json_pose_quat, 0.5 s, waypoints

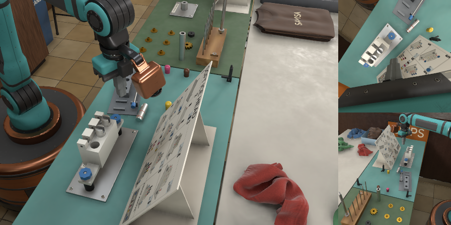R 707 -205 1025, 0 1 -100, 46 89 1, 0. Camera 1051 -753 1572, -25 67 -70, 93 36 0
{"arm": {"position": [0.707, -0.205, 1.025], "rotation": [0.002, -0.237, -0.972, -0.006], "gripper": 0.000}}

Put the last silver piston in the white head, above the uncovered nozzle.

{"arm": {"position": [0.705, -0.193, 1.009], "rotation": [0.000, -0.123, -0.992, -0.004]}}
